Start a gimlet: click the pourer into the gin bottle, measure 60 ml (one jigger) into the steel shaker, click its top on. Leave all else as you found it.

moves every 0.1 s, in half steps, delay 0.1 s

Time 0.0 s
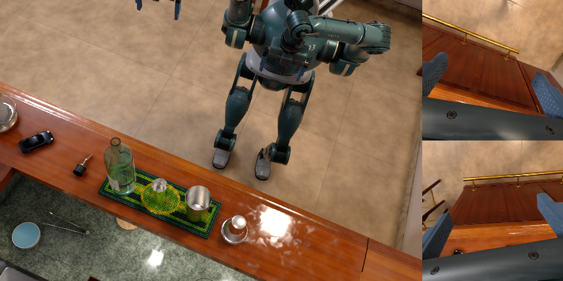C561 R481740498500600500597500475110e546721515 L581760460501600500597499475110e650728475

hold
B503498500
B512493501
B525487502
B537480503
B547475504
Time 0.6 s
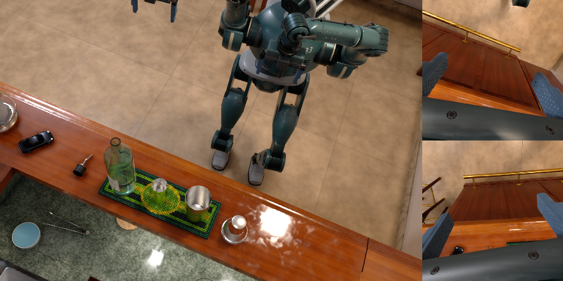C561 R475740491500600500597500476110e539721507 L575760453501600500597499476110e644727468

B553471504
B556470504
B556469504
B554471505
B549474504
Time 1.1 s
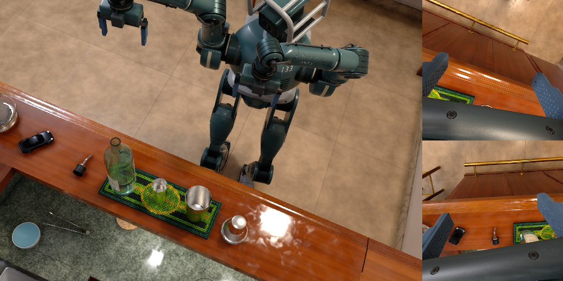C561 R453740464500600501597500477110e518721482 L554760428501600500597499477110e623728445

B540479503
B529484502
B516491502
hold
hold
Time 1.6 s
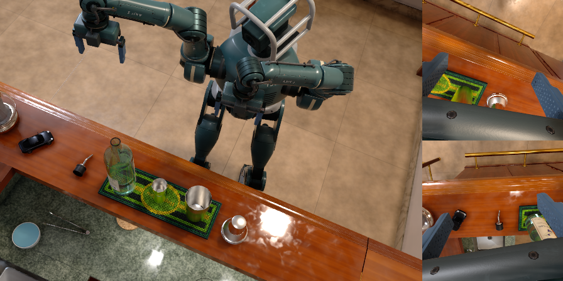C561 R443740452500600501598500478110e508721470 L544760417501600500598499478110e614728434

hold
hold
hold
hold
hold
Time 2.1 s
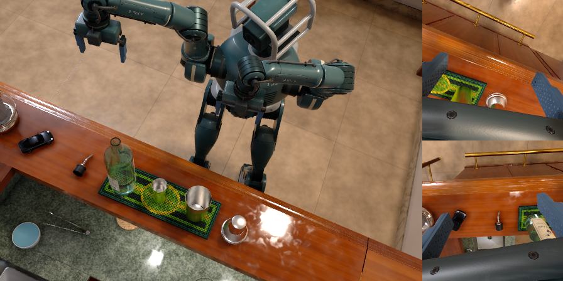C561 R444740452500600500598500478110e508721471 L545760417501600500598499478110e614728434

R495516488496500502460
R488534471490502502460
R482556454485504505460
R477570442479504505460
R475580435476504506463e516508482
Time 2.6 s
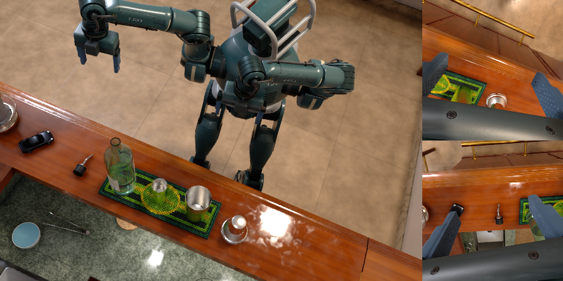C561 R441750444497599490597500476080e511722467 L545760417501600500598499478110e614728434

R471586431475504507500e512508484
R471586431475504507500e509510481
R472586429475504507500e503512479
R470586428474506509500e497514476
R470586428474506509500e493514478
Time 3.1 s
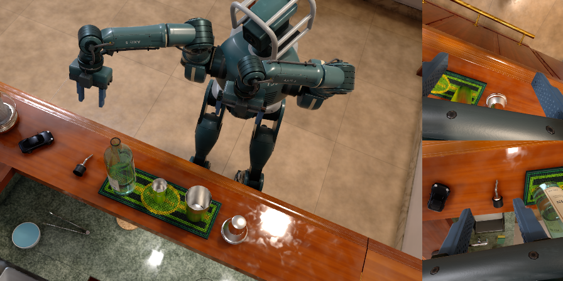C561 R433773426491594469596500472052e512725462 L545760417501600500598499478110e614728434

R470586428475504507500e485514478
R471584431476504508500e478514480
R472580435476504508500
R474570442478504507500
R480554456483502504500
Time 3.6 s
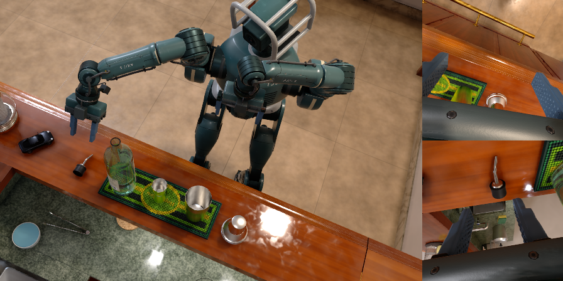C561 R426794408483585450595500468052e506729457 L545760417501600500598499478110e614728434

R487536470489502503500
R493518483
hold
hold
R500500500
R501502499500500500497
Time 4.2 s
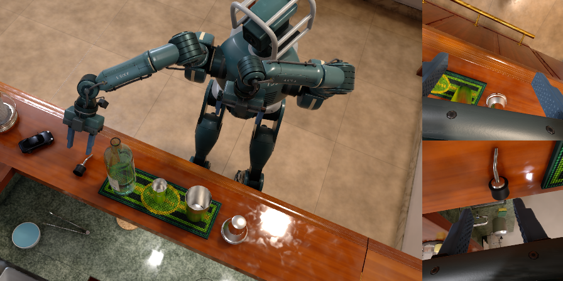C561 R424799404481582446595500467052e504730455 L545760417501600500598499478110e614728434

R504514490
R505528480
R504544469500498500500
R504552463
R501552466
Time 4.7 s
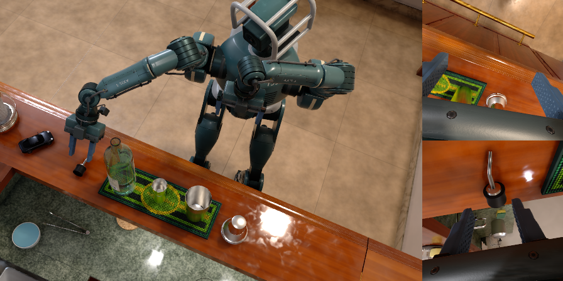C561 R425807398482582446595500468049e502734451 L545760417501600500598499478110e614728434

R496542472e482518484
R494534476
R495526482e491520484
R498516490e499516486
hold
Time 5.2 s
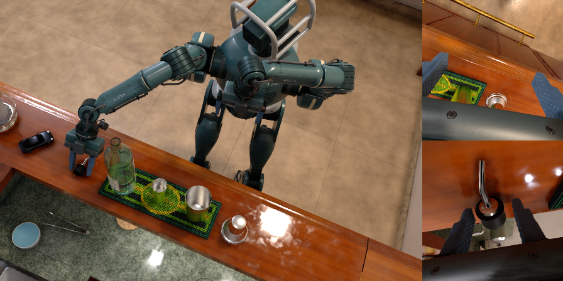C561 R424815393482582446595500468049e499738448 L545760417501600500598499478110e614728434

hold
R499500501500500500465
hold
R500500500
hold
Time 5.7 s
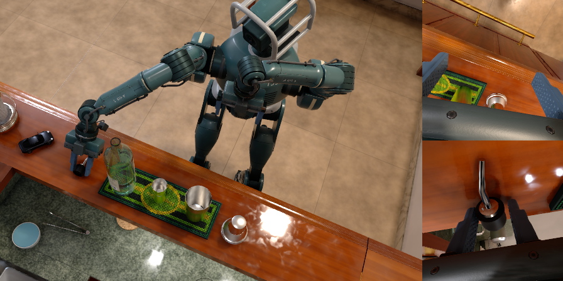C561 R424815393482582446595500468031e499739447 L545760417501600500598499478110e614728434

hold
hold
R500500500500500500494
hold
hold
hold
R500500500500500500506
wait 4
R502480507 L496502496495512503460
R504458514500500503500 L488504492490526505460
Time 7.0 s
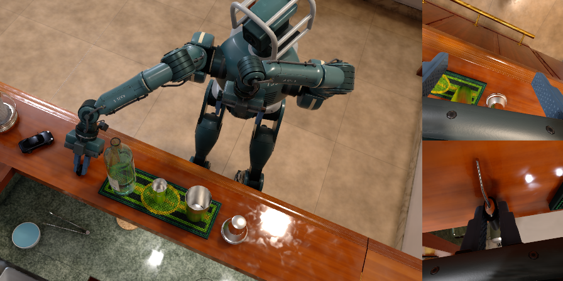C561 R424815393482582446595500468016e499739447 L545760417501600500598499478110e614728434

R500440521505496512500 L482504490485540508460
R493440526514492523500 L479506487482546511500
R486456525520488534500 L479506484481550510500e515502492
R479472521525484544500 L479508484479550508500e512502492
R474476520526482550500 L476508484478552507500e511504491
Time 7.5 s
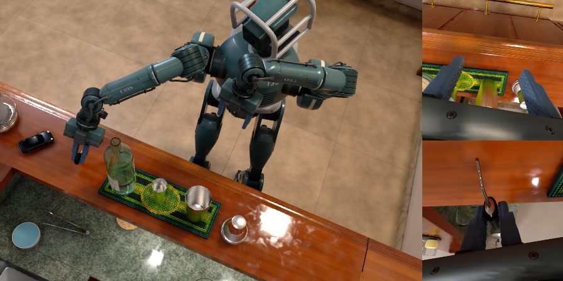C561 R423803398472583451595517474016e507736448 L540761414492599489585501447069e616729432

R473472519524482551500 L476508484478550507500
R475464516523482550500 L478508486478548504500
R475456513521480548500 L478510486475548501500
R474448511520480550500e525488514 L476510484473550500500
R477444511519478551500 L478510483474548499500
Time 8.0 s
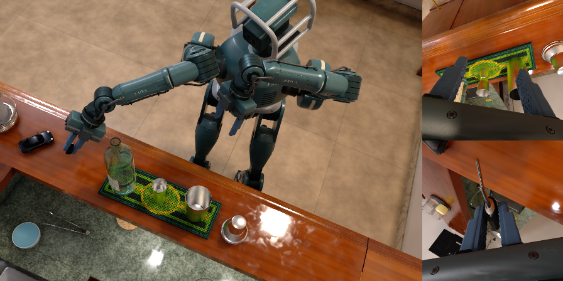C561 R417795402444573461580560497016e517737446 L534763411479595475553489416065e619730429

R483440507517476550500 L478510483473546497500e504506493
R485438502516476549500 L476512484471546496500e504506493
R486438501516474549500 L476512484470546495500e502508491
R493440499515474546500 L476512484471546493500e502510489
R501444496512476538500e433444612 L479510487474538493500
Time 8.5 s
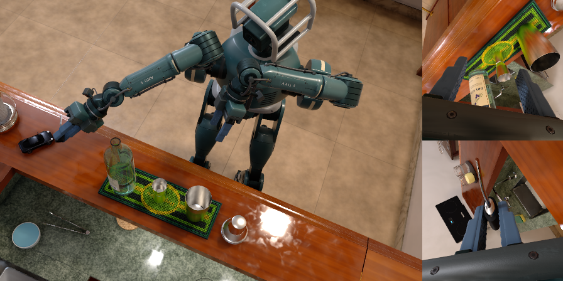C561 R412778403424547454540588524016e513723466 L528767406468587463509464407065e620733426

R504448493509478532500e462470570 L484508488478530494500
R506456490507478528500e487486536 L487510488481526494500
R511458488507476531500e496490526 L486512485480528493500
R513452488508472534500e499492528 L482512487475532492500
R519448485511468536500e496492531 L481512486472534489500
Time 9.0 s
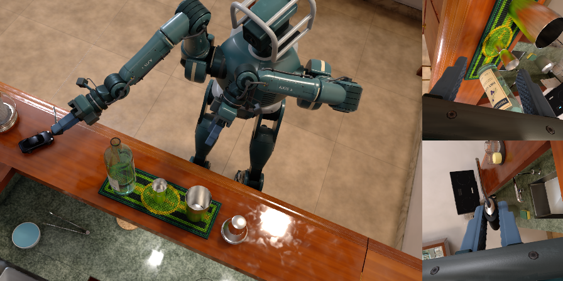C561 R414765401424528441506593536016e508718478 L523769402462581456480446418065e619735424

R526448483512464538500e492492536 L479514484471536488500
R533448481511460539500e497492530 L478518483468538485500
R539452481512458538500e509494516 L478518483465540485500
R544456480512458535500e519498503 L478518483466538484500
R547460480513458536500e517500499 L478518480466536484500
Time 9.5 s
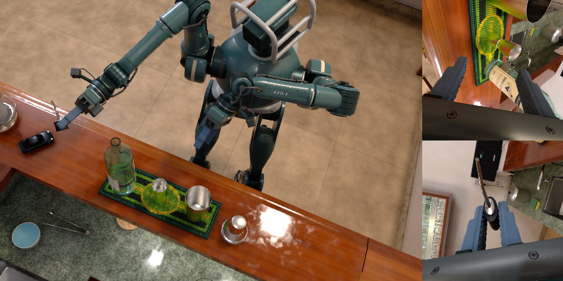C561 R421752397441512420464585539016e509716484 L518774399455573449449432448065e618737421

R550466483513456536500e511500499 L475520480465536482500
R550468486515454535500e508500497 L475520480463536481500
R550470489516454533500e509502487 L476522482463536478500
R551474491518456534500e513506477 L478522480463534478500
R552478493516456536500e515508468 L476524479463534478500
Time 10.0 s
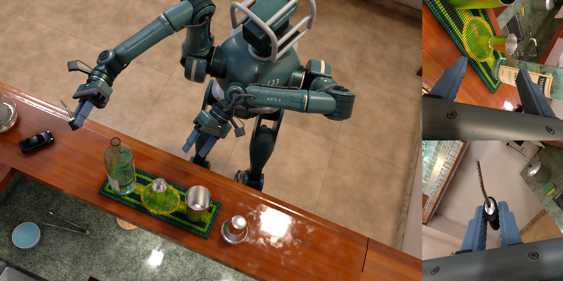C561 R433743393470509405430566528016e511717483 L512778394450565443428432486065e615739420

R551480497516456536500e511510464 L476524479462532477500
R548482500516458536500e508512461 L476526479463532475500
R546482503516458536500e505514459 L475526480462532474500
R547484504518458534500e500516457 L476526479463530475500
R544486507518456534500e496518459 L476528479462528474500
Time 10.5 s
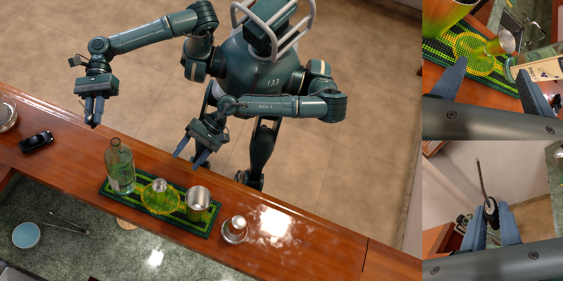C561 R447738393506522403406533501016e514720471 L505786388444556438417455534065e609742419

R543488512516456536500e492518464 L475528477463528472500
R541490515516458536500 L475528477463528472500
R538490515516460533500 L476528479464526474500
R531492514513466528500 L482524484469520478500
R520496510508476521500 L487516488479514484500
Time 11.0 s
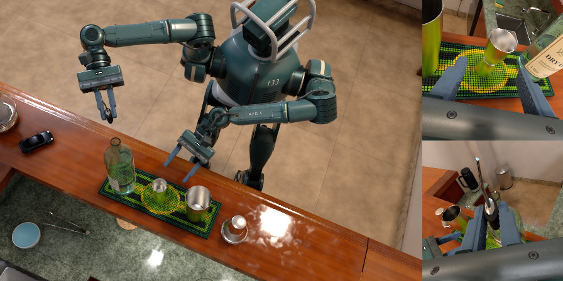C561 R457735397531542414405505469016e511723466 L499793382441549435423491563065e603744420

R510498504505488512500 L493508493488508492500
R504498501
hold
hold
R500500482
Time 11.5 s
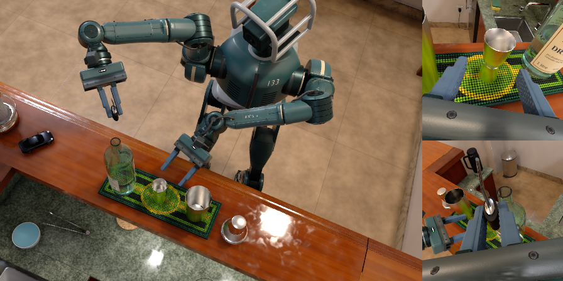C561 R459735398534547418408499461016e511723466 L497794381441547435426500567065e602744420

R503500460
R505502443
R505502437
R504508442
R503514454e489512482
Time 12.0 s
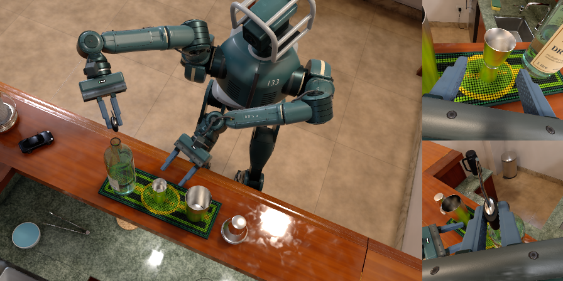C561 R460735388534547419408500461016e509725461 L498794381441547435426500567065e602744420

R501520474e497506492
R501520493e501502496
R501514499500500500490e503500497
R503506500500500500490
R500502500
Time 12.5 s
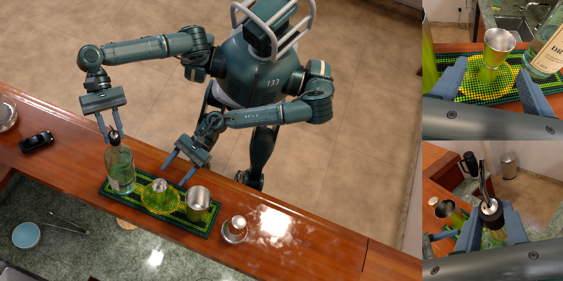C561 R460739381534547418408500461029e509727459 L498794381441547435426500567065e602744420

hold
hold
hold
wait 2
R500502500
R500508500
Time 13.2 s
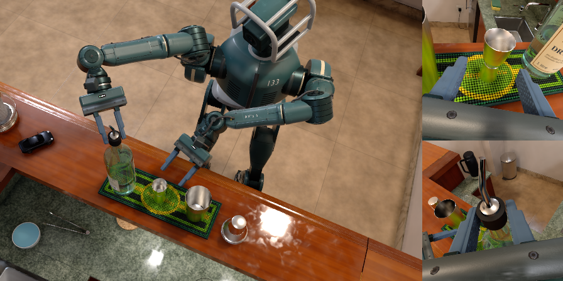C561 R460739381534547418408500462035e509727459 L498794381441547435426500567065e602744420

R500510500
R500510500
R500506500
R500504500
hold
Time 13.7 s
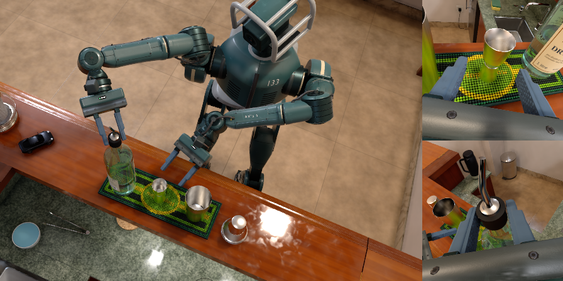C561 R460741381534547418408500462035e509727458 L498794381441547435426500567065e602744420

hold
hold
R500504500
R500510500
R500514500
R500514500
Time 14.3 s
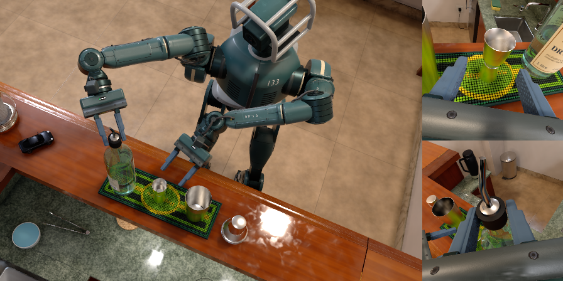C561 R460743381534546418408500462035e510728458 L498794381441547435426500567065e602744420

R497518497503500500500
R493524496507500498500
R490532494510500498500
R485542490510500498500
R484550488513502498500
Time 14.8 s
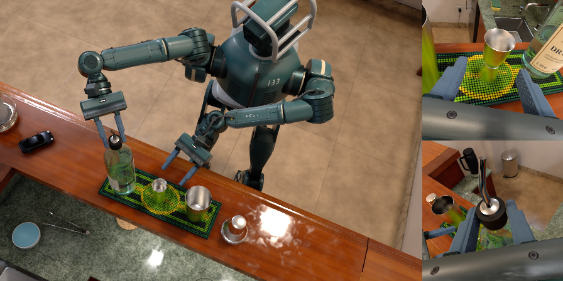C561 R460745381535547419408501461035e508729457 L498794382440546434426500567065e602744420

R481558486514502499500
hold
hold
hold
R488546489510502501500 L493506493
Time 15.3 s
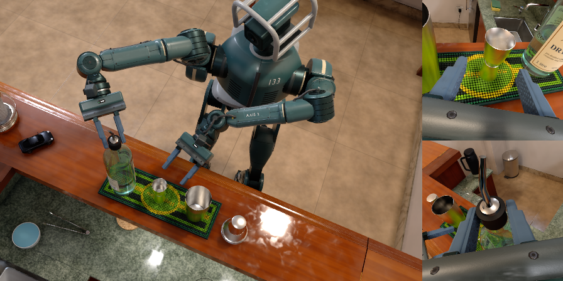C561 R460745381535547419408502461035e507729456 L499794382440546434426500567065e602745420

R494534495507502501500
R496520496506502502500
R499510499503502503500e507494507
R500502500501500501500
R500498500500500503500
